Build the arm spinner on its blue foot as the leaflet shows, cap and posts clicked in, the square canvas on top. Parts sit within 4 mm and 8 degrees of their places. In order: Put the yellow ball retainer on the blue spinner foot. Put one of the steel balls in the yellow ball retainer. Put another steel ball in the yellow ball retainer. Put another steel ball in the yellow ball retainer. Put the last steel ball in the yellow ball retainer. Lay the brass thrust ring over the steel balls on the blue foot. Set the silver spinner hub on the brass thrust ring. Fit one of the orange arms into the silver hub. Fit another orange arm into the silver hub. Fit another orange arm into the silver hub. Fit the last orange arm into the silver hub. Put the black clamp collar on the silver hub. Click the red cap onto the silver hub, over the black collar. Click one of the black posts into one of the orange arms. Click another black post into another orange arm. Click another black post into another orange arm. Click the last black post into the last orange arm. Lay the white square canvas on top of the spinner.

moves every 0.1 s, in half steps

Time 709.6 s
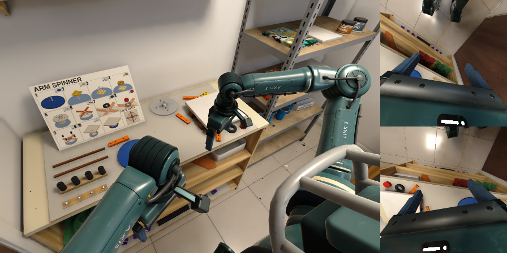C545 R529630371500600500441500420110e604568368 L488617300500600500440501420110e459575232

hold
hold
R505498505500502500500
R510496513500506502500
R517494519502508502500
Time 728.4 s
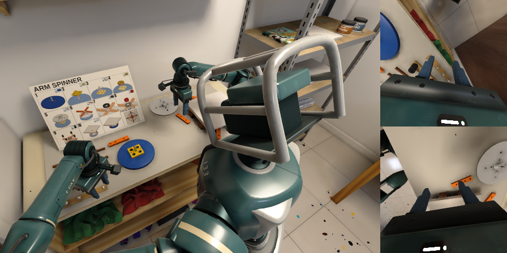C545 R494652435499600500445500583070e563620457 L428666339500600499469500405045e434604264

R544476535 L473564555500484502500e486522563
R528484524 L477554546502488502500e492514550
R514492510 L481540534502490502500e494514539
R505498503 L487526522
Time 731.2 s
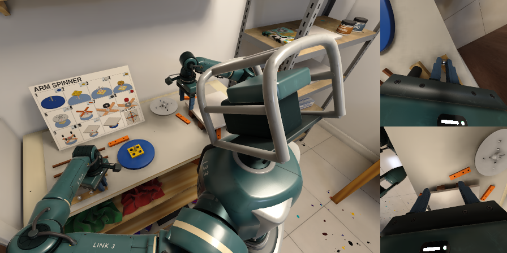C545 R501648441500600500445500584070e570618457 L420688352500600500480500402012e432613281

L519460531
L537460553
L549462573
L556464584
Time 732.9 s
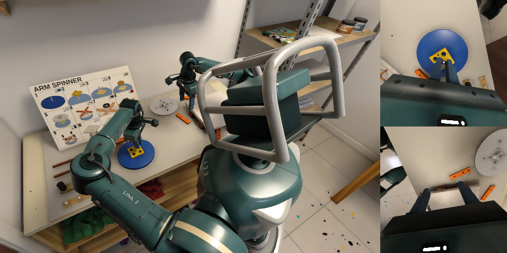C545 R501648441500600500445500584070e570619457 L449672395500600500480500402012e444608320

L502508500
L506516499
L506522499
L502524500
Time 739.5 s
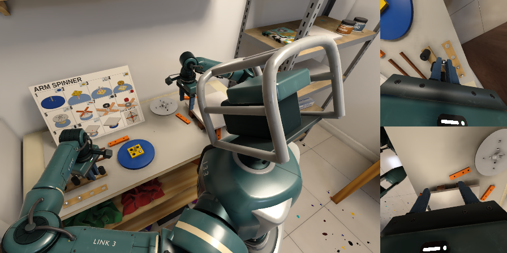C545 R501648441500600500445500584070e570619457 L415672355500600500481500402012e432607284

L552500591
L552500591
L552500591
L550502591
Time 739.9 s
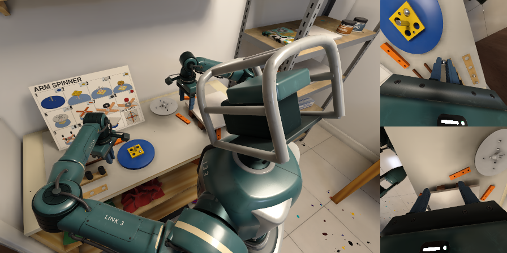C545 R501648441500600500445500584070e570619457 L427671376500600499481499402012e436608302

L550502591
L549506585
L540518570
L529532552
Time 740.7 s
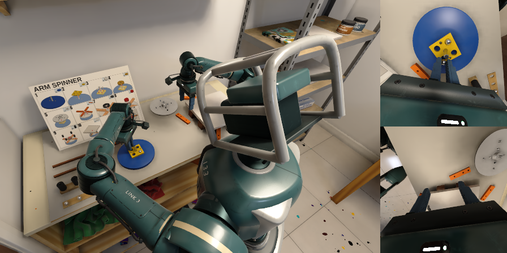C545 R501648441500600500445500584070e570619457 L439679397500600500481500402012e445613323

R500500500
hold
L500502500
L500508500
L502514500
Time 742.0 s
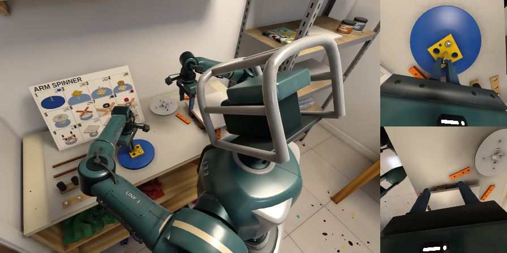C545 R501648441500600500445500584070e570619457 L439683397500600500481500402012e445615323

hold
hold
L500498500
L500484500
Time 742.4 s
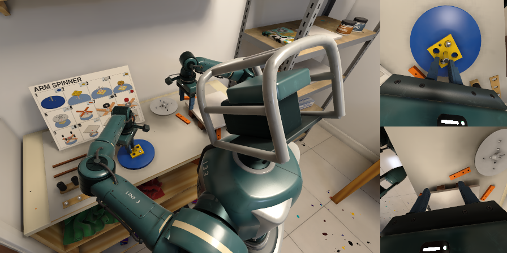C545 R501648441500600500445500584070e570619457 L439682397500600500481500402022e445615323

L498468498500498500508
L487452484500488500500
L476444467500472500500
L460458442500452500500
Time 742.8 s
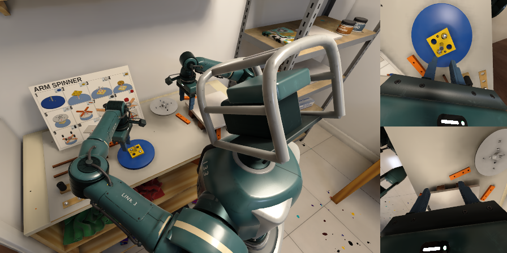C545 R501648441500600500445500584070e570619457 L436672392500600500495500400030e443610319

L446480422500438500500
L439496411500432500500
L439498411500430500500
L441500412500428500500e479486420
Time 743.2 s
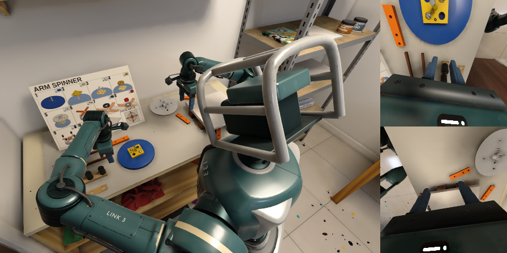C545 R501648441500600500445500584070e570619457 L423671374500600500543501410030e436607302

L441500411498428500500e484486428
L441500411500428500500e488488427
L441502412500430500500
L439500413500430500500
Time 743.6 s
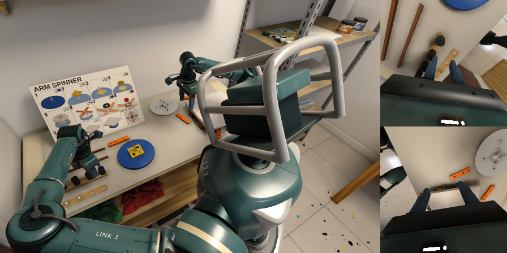C545 R501648440500600500445500584070e570619457 L411671356500600500582501443030e433604286

L441504414498432500500
L449518425498440500500
L460530442500454500500
L476536465500472500500
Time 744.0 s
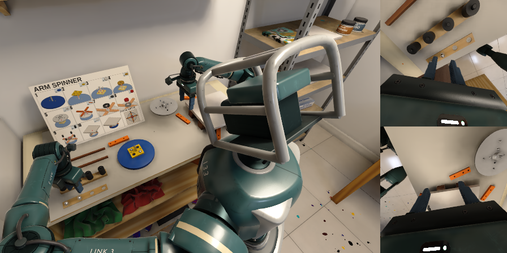C545 R501648441500600500445500584070e570619457 L401675341500600500598500479030e433606275

L491532485500488500500
L500518498
hold
hold
L500514502
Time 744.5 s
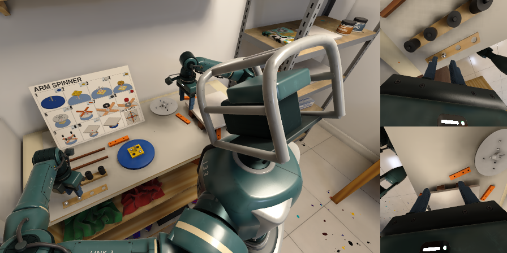C545 R501648441500600500445500584070e570619457 L400679341500600500598500481030e432608274

L500528502
L500536502
L500536500
L500532500
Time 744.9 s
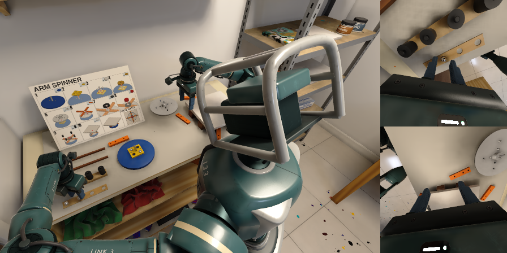C545 R501648441500600500445500584070e570619457 L400684341500600500598500481030e432611275

L500524500
L500512500
hold
hold
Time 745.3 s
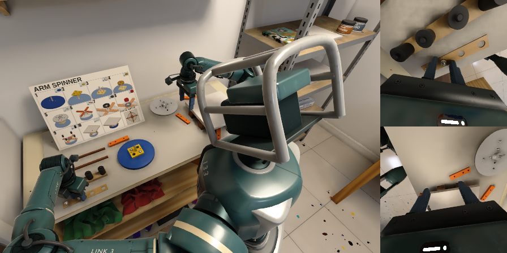C545 R501648441500600500445500584070e570619457 L400688341500600500598500481030e432613276

L500500500500500500477
hold
hold
hold
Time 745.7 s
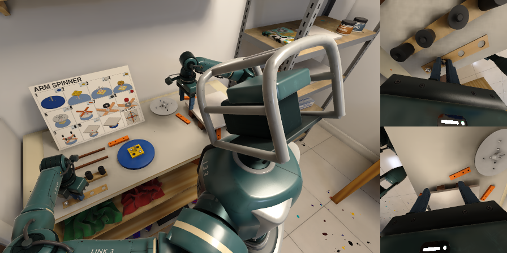C545 R501648441500600500445500584070e570619457 L400689341500600500598500481012e432613276

hold
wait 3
L500486500
L500468500
L498446500
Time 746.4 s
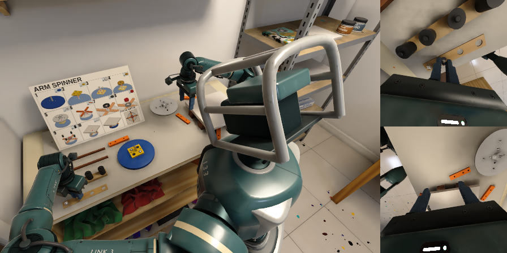C545 R501648441500600500445500584070e570619457 L400684341500600500598500481012e432611275

L503430504e505464495
L513420520e505460507
L529426540e506460523
L545452562
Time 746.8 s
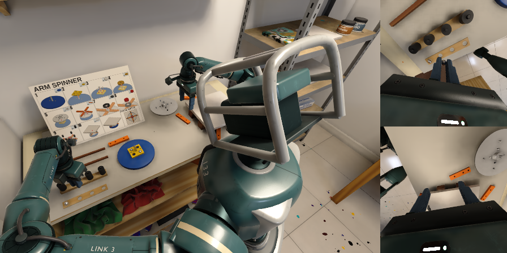C545 R501648440500600500445500584070e570619457 L404669346500600500598500481012e433604277

L557480576
L562498583
L563500585
L561500585
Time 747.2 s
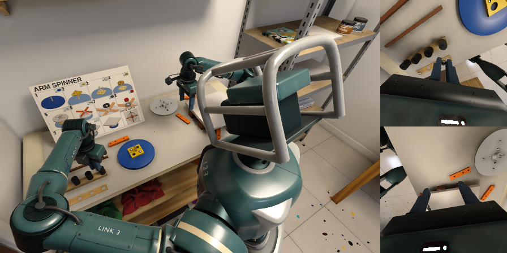C545 R501648441500600500445500584070e570619457 L417668364500600500598500481012e434602289

L563500585
L563500585
L563500585
L561500585e530500582
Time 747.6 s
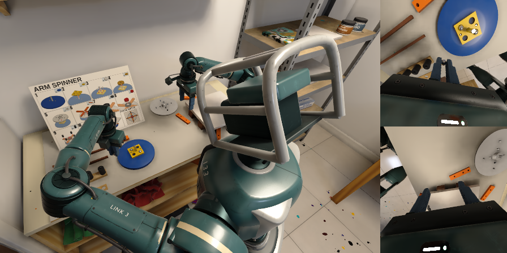C545 R501648441500600500445500584070e570619457 L430668381500600499598500481012e438602305

L561502585e536500581
L560506583
L559516577
L544534558
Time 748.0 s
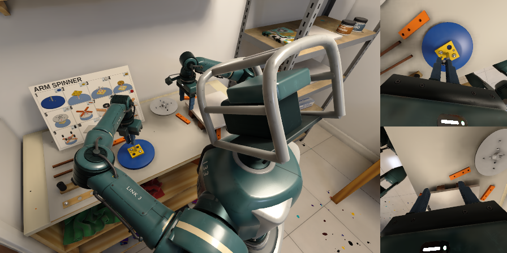C545 R501648441500600500445500584070e570619457 L442669396500600499598500481012e446604322

L526550536
L511548516
L503534506
L500518500
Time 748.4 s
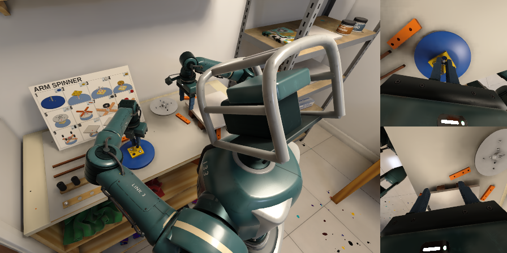C545 R501648441500600500445500584070e570619457 L445679401500600500598500481012e449610327

hold
hold
hold
L502506500
L502514500
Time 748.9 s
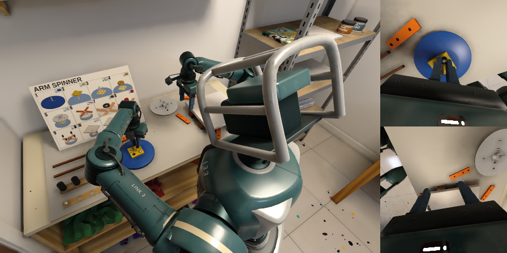C545 R501648441500600500445500584070e570619457 L445679401500600500598500481012e449610327

L502518500
L502514500
L500508500
L500504500
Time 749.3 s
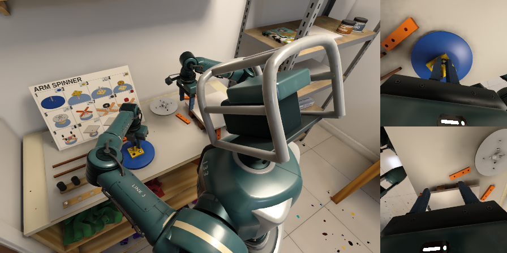C545 R501648441500600500445500584070e570619457 L446682401500600500598500481012e449612328

hold
hold
L500500500500500500510
hold
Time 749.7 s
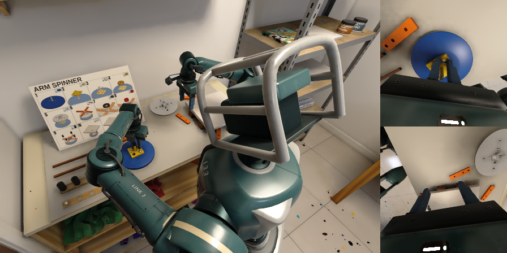C545 R501648441500600500445500584070e570619457 L446683401500600500598500481022e449612328

hold
hold
L500496500
L500484500
L498468500
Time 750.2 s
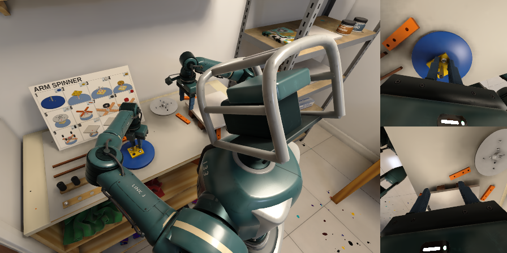C545 R501648441500600500445500584070e570619457 L446681401500600500598500481022e449611327

L495444495
L487432482500500500508
L465442457
L444464432
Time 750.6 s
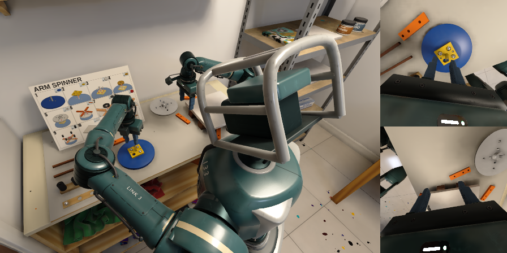C545 R501648441500600500445500584070e570619457 L441669395500600500598500481030e446604322

L434484420
L431494416
L431500414
L431500414e475490423
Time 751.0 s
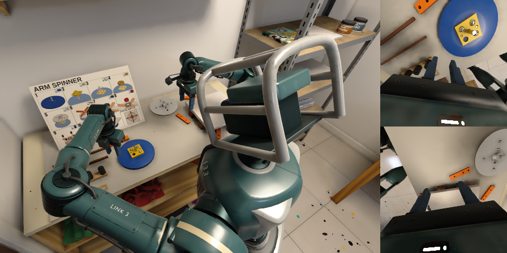C545 R501648441500600500445500584070e570619457 L428667380500600500598500481030e438602306

L431500414
L431500416
L429502416
L429502416
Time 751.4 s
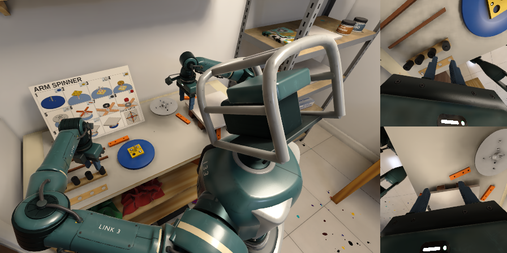C545 R501648441500600500445500584070e570619457 L411667360500600500598500481030e434602290

L429500414
L431500414
L431504416
L434514422
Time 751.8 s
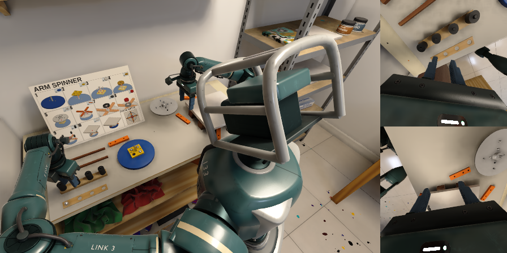C545 R501648440500600500445500584070e570619457 L398668344500600500598500481030e433604278

L449534439
L467550461
L485550480
L495536493
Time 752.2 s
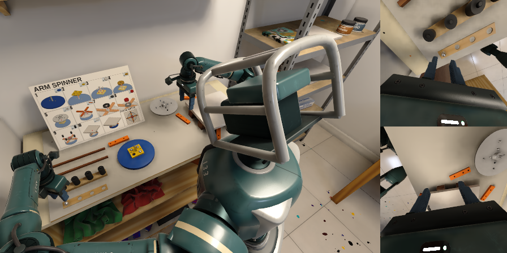C545 R501648441500600500445500584070e570619457 L391677335500600500598500481030e432609273

L500518500
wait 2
L500500500
L500502500
L500514500
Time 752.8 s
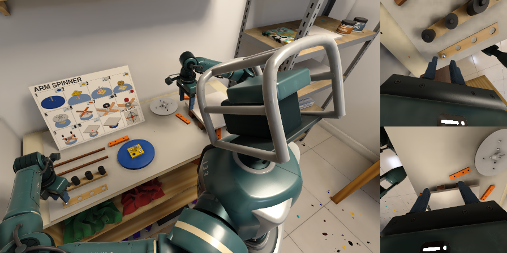C545 R501648441500600500445500584070e570619457 L391679335500600500598500481030e432610273

L500528500e499504506
L500538500
L500536502
L502532500
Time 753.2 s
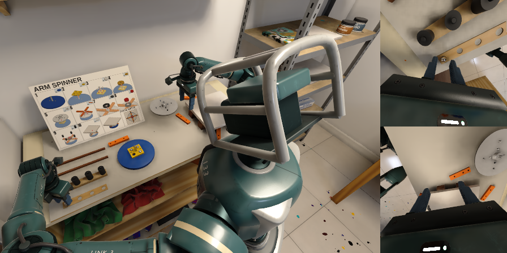C545 R501648441500600500445500584070e570619457 L390684335500600500598500481030e432612275

L500524500
L500514500
hold
hold
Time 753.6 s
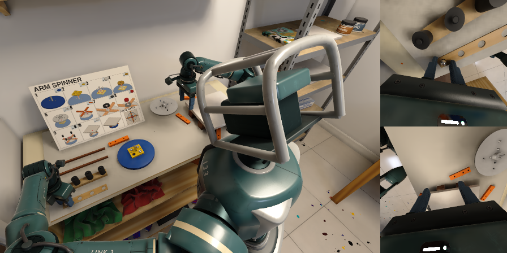C545 R501648441500600500445500584070e570619457 L391689335500600500598500481030e432614275

L500500500500500500477
hold
hold
hold
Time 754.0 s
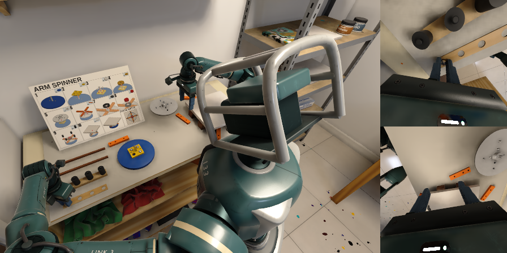C545 R501648441500600500445500584070e570619457 L391689335500600500598500481013e432614275

hold
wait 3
L500484500
L500466500
L503440504
